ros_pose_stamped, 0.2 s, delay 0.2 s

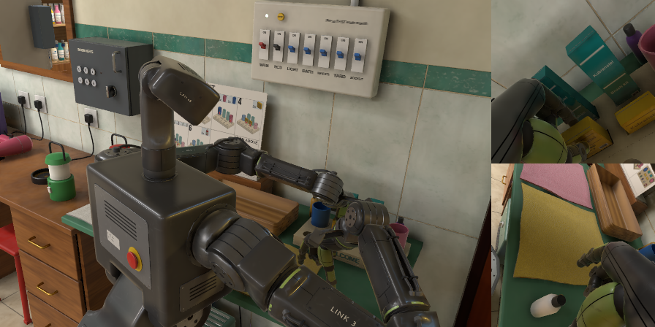R 286 -209 969, 0 0 -100, 26 96 0, 72, tips 15 -12 123, 15 105 123, 7 43 74, -10 40 66, -21 39 59. L 574 -84 939, 21 10 -97, -94 -25 -23, 8, tips 16 -30 124, 16 -60 125, 6 -45 62, -10 -43 56, -22 -42 51. Base. Camera -384 -651 1559, 65 66 -39, 72 -69 4
right_pose: {position: {x: 0.2857, y: -0.2090, z: 0.9693}, orientation: {x: 0.134, y: 0.991, z: 0.001, w: 0.000}}
right_gripper: {position: 0.0717}
right_thumb: {thumb_x: 0.0149, thumb_y: -0.0123, thumb_z: 0.1230}
right_index: {index_x: 0.0148, index_y: 0.1052, index_z: 0.1234}
right_middle: {middle_x: 0.0066, middle_y: 0.0435, middle_z: 0.0739}
right_ring: {ring_x: -0.0097, ring_y: 0.0404, ring_z: 0.0661}
right_little: {little_x: -0.0214, little_y: 0.0393, little_z: 0.0594}
left_pose: {position: {x: 0.5744, y: -0.0837, z: 0.9387}, orientation: {x: -0.788, y: 0.604, z: -0.053, w: 0.107}}
left_gripper: {position: 0.0077}
left_thumb: {thumb_x: 0.0160, thumb_y: -0.0297, thumb_z: 0.1241}
left_index: {index_x: 0.0162, index_y: -0.0598, index_z: 0.1255}
left_middle: {middle_x: 0.0062, middle_y: -0.0450, middle_z: 0.0624}
left_ring: {ring_x: -0.0102, ring_y: -0.0428, ring_z: 0.0561}
left_little: {little_x: -0.0219, little_y: -0.0418, little_z: 0.0507}
base: {forward: 0.0000, left: 0.0000, turn_left: 0.000}

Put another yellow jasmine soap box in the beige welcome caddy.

right_pose: {position: {x: 0.2857, y: -0.2088, z: 0.9693}, orientation: {x: 0.134, y: 0.991, z: 0.001, w: 0.001}}
right_gripper: {position: 0.0719}
right_thumb: {thumb_x: 0.0150, thumb_y: -0.0127, thumb_z: 0.1231}
right_index: {index_x: 0.0148, index_y: 0.1053, index_z: 0.1234}
right_middle: {middle_x: 0.0066, middle_y: 0.0435, middle_z: 0.0740}
right_ring: {ring_x: -0.0097, ring_y: 0.0405, ring_z: 0.0662}
right_little: {little_x: -0.0212, little_y: 0.0394, little_z: 0.0593}
left_pose: {position: {x: 0.5748, y: -0.0842, z: 0.9306}, orientation: {x: -0.788, y: 0.604, z: -0.053, w: 0.107}}
left_gripper: {position: 0.0000}
left_thumb: {thumb_x: 0.0176, thumb_y: -0.0436, thumb_z: 0.1201}
left_index: {index_x: 0.0177, index_y: -0.0478, index_z: 0.1216}
left_middle: {middle_x: 0.0061, middle_y: -0.0451, middle_z: 0.0624}
left_ring: {ring_x: -0.0105, ring_y: -0.0423, ring_z: 0.0558}
left_little: {little_x: -0.0216, little_y: -0.0418, little_z: 0.0506}
base: {forward: 0.0001, left: 0.0000, turn_left: 0.000}
